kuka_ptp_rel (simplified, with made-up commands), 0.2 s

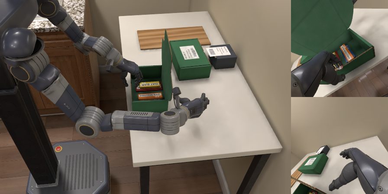R joints 22 41 -5 57 68 -70 1, 654 -181 144, 4 90 -43, 100 -4 0, 96, tips 15 -12 123, 21 106 124, 4 106 125, -13 107 122, -28 104 102. L joints 18 29 -71 109 -2 -95 53, 426 9 67, 0 0 -100, -100 5 0, 29, tips 15 -25 125, 21 -69 126, 4 -69 126, -13 -70 121, -27 -72 110. Torso joints 655. Base. Camera 374 -983 973, 8 70 -71, 99 -12 0

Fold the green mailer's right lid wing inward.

R: PTP_REL {A1 -0.55, A2 -0.26, A3 -0.13, A4 0.39, A5 -0.19, A6 0.55, A7 0.43}
L: GRIP(29.8)
